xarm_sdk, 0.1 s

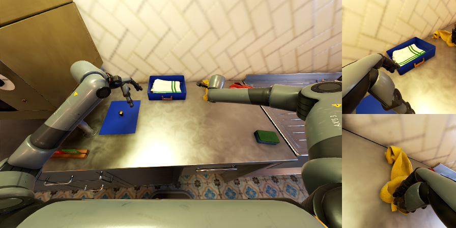R 700 -267 920, -1 0 -100, 87 -50 -1, 0, tips 17 42 123, 24 55 126, 6 46 122, -14 43 56. L 550 178 1078, -4 -34 -94, -99 12 0, 96, tips 17 13 122, 29 -104 124, 6 -107 125, -13 -40 68. Base. Head 0 52. Camera 125 0 1466, 62 0 -78, 0 -100 0
right.set_servo_cartesian([700.5, -267.4, 920.3, -179.7, 0.4, 60.1])
right.set_gripper_position(0)
right.move_thumb(16.5, 42.1, 123.0)
right.move_index(24.2, 55.3, 126.2)
right.move_middle(5.6, 46.0, 122.2)
right.move_ring(-13.5, 42.5, 56.5)
left.set_servo_cartesian([549.5, 177.9, 1077.8, -179.9, -20.0, -97.0])
left.set_gripper_position(850)
left.move_thumb(17.2, 12.5, 121.9)
left.move_index(28.8, -103.9, 124.2)
left.move_middle(5.6, -106.7, 124.7)
left.move_ring(-13.1, -40.2, 67.6)
base.move(0.0, 0.0, 0.0)
head.move(-0.1, 51.5)

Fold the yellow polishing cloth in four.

right.set_servo_cartesian([699.6, -268.3, 919.1, -179.6, 0.6, 60.1])
right.move_thumb(21.5, 70.7, 108.6)
right.move_index(22.1, 34.7, 117.7)
right.move_middle(5.6, 37.1, 116.3)
right.move_ring(-13.4, 42.2, 56.7)
left.set_servo_cartesian([550.1, 177.7, 1077.5, -179.9, -20.0, -97.0])
left.set_gripper_position(800)
left.move_thumb(17.1, 1.6, 123.8)
left.move_index(28.9, -100.1, 125.2)
left.move_middle(5.6, -102.7, 124.7)
left.move_ring(-13.0, -40.2, 66.9)
